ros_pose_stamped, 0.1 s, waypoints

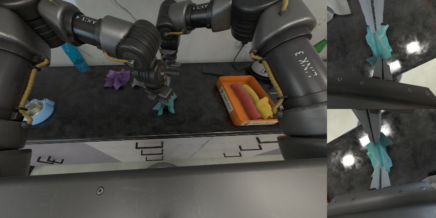R 530 -40 117, -30 7 -95, 23 97 0, 3. L 441 -17 117, 22 -19 -96, -60 -80 2, 2. Base. Head -3 56. Camera 121 -3 520, 56 -3 -83, -5 -100 0
right_pose: {position: {x: 0.5297, y: -0.0402, z: 0.1171}, orientation: {x: -0.115, y: -0.981, z: -0.019, w: 0.155}}
right_gripper: {position: 0.0027}
left_pose: {position: {x: 0.4405, y: -0.0166, z: 0.1167}, orientation: {x: 0.938, y: -0.314, z: 0.136, w: 0.054}}
left_gripper: {position: 0.0016}
base: {forward: 0.0000, left: 0.0000, turn_left: 0.000}
head: {pan: -0.054, tilt: 0.979}

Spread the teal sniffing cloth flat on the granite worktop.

right_pose: {position: {x: 0.5116, y: -0.0503, z: 0.1359}, orientation: {x: -0.220, y: -0.961, z: -0.030, w: 0.164}}
right_gripper: {position: 0.0058}
left_pose: {position: {x: 0.4259, y: -0.0074, z: 0.1354}, orientation: {x: 0.915, y: -0.379, z: 0.117, w: 0.068}}
left_gripper: {position: 0.0000}
base: {forward: 0.0000, left: 0.0000, turn_left: -0.001}
head: {pan: -0.058, tilt: 0.978}
